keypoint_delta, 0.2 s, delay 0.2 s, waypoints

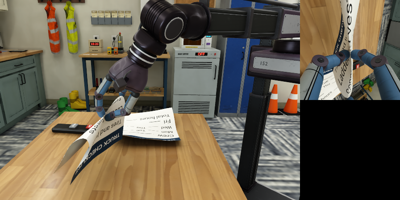R -102 195 495, -52 85 10, -66 -47 59, 71, tips 0 -9 147, 8 5 147, -96 56 128. Camera 1260, 0 31 95, 100 -1 0

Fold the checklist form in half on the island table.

R513473488423464510462433502t500501500i498499500m500499500
